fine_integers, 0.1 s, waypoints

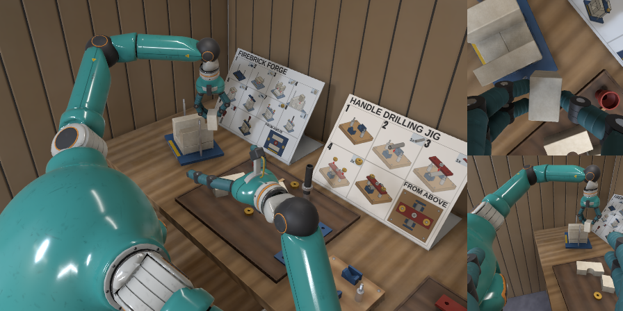R 301 -92 362, 1 99 -14, 100 -2 -1, 126, tips 0 -75 146, 12 74 147, -12 74 147. L 539 394 183, 12 14 -98, 81 -59 1, 26, tips 0 21 144, 12 -21 146, -12 -21 146. Base. Camera -75 -728 895, 43 70 -57, 85 -53 0
30086,-9206,36223,-13321,-12965,-11393,12610,0,-7490,14558,1151,7363,14674,-1152,7363,14674,53924,39391,18276,-27278,-13923,-2532,2565,0,2143,14422,1152,-2128,14594,-1151,-2136,14582,0,0,0

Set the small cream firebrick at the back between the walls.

29987,-9200,36358,-13333,-12955,-11384,12610,0,-7487,14559,1152,7360,14675,-1152,7360,14675,54459,43557,18761,-25401,-16792,-2436,1086,0,-514,13172,1151,109,13725,-1151,-8,13793,5,8,1
